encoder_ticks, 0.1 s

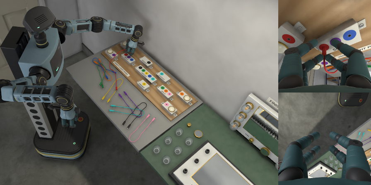R joints 24 133 -12 102 -48 97 91, 320 -460 389, 0 0 -100, 0 100 0, 20, tips 19 -18 131, 19 18 131, -19 18 131, -19 -18 131. L joints 73 42 -74 43 81 -100 100, 521 414 66, -29 -5 -96, 17 -99 0, 28, tips 19 22 131, 19 -22 131, -19 -9 126, -19 8 126. Torso joints 686. Base. Camera 626 -1105 1500, 1 62 -79, 99 8 7
2318,3563,1914,3206,1503,3154,3080,20,19,-18,131,19,18,131,-19,18,131,-19,-18,131,2873,2525,1211,2537,2967,906,3182,28,19,22,131,19,-22,131,-19,-9,126,-19,8,126,686,0,0,2048

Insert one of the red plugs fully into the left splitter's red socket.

2319,3563,1915,3204,1503,3156,3079,20,19,-18,131,19,19,131,-19,19,131,-19,-19,131,2875,2545,1218,2575,2968,900,3200,28,19,22,131,19,-22,131,-19,7,119,-19,-7,119,685,0,0,2048
